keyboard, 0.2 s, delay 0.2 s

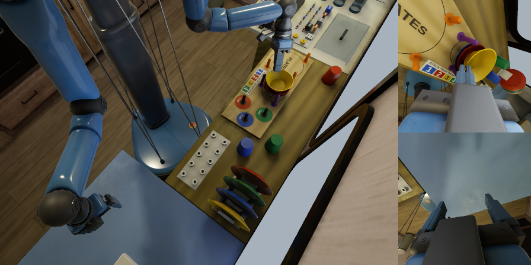R -312 728 52, 0 100 0, -75 0 -66, 94. L 303 796 643, 3 86 -51, 5 -51 -86, 3. Base. Camera 1671, -3 91 40, 100 3 0

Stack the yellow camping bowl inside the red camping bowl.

L> f10 x3
